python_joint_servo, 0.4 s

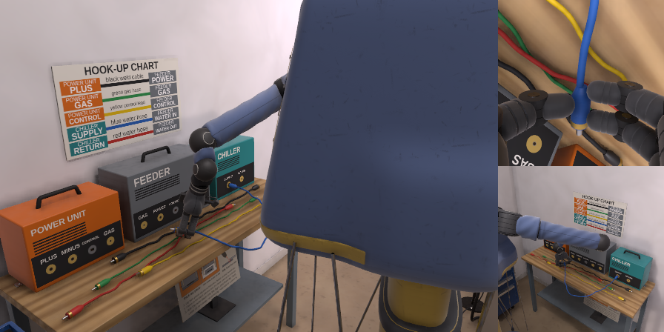R joints 62 57 -95 122 -59 -48 23, 622 -291 66, 40 -3 -92, -46 86 -23, 11, tips 0 -18 159, 15 15 161, -15 17 160. Torso joints 870. Base. Camera -77 784 719, 36 -88 -31, -93 -38 -1
arm.servo_j([1.090, 1.000, -1.652, 2.137, -1.038, -0.845, 0.397])
arm.gripper.move(0.011)
arm.move_thumb(0.000, -0.018, 0.159)
arm.move_index(0.015, 0.015, 0.161)
arm.move_middle(-0.015, 0.017, 0.160)
torso.move(0.870)
base.move(0.000, 0.000, 0.000)

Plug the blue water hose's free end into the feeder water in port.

arm.servo_j([1.072, 1.120, -1.615, 2.093, -1.004, -0.781, 0.549])
arm.gripper.move(0.000)
arm.move_thumb(0.000, -0.004, 0.151)
arm.move_index(0.015, 0.004, 0.154)
arm.move_middle(-0.015, 0.005, 0.154)
